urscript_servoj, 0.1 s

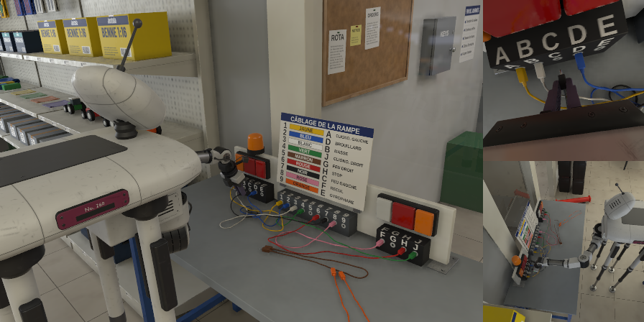R joints -72 103 104 78 -104 -54 -2, 834 340 48, 43 0 -90, -2 -100 -1, 12. Torso joints 636. Base. Camera -255 -865 800, 63 69 -35, 72 -69 -6
servoj([-1.2567, 1.7923, 1.8172, 1.3608, -1.8200, -0.9381, -0.0343])
rq_move(227)
set_torso([0.636])
set_base([0.000, 0.000, 0.0000])

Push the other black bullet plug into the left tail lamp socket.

servoj([-1.2251, 1.7820, 1.8114, 1.3145, -1.8225, -0.9534, -0.0205])
rq_move(255)
set_base([0.000, 0.000, -0.0001])
